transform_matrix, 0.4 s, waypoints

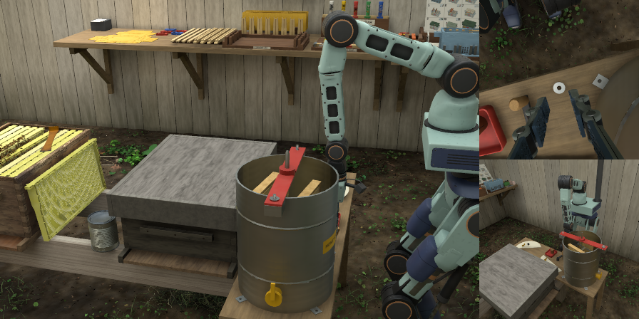R 347 74 91, -1 0 -100, 1 100 0, 34. Base. Camera 232 1605 1000, 24 -88 -40, -97 -25 -2
matrix: -1.000 0.012 -0.006 0.347 0.012 1.000 -0.001 0.074 0.006 -0.001 -1.000 0.091; gripper: 0.034
base: 0.000 0.000 0.000

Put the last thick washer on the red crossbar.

matrix: -1.000 0.012 -0.010 0.347 0.012 1.000 0.006 0.074 0.010 0.006 -1.000 0.020
